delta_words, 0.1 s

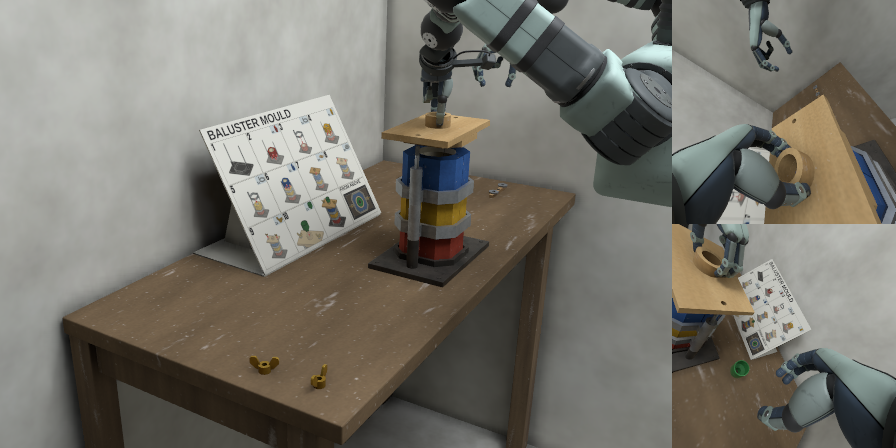R 343 278 1569, -1 100 0, -98 -1 21, 41, tips 13 12 105, 20 66 106, 5 66 105, -8 34 55. L 196 308 1361, 0 100 4, -7 4 -100, 40, tips 13 -12 104, 20 -64 106, 5 -65 106, -9 -36 47. Base. Camera 598, 0 36 93, 100 0 0

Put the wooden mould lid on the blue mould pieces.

R right 1t500500500i500500500r500500500 L down 6 tipaway 0 close 15t501484497i500507499m500508498r500501500 B500500500
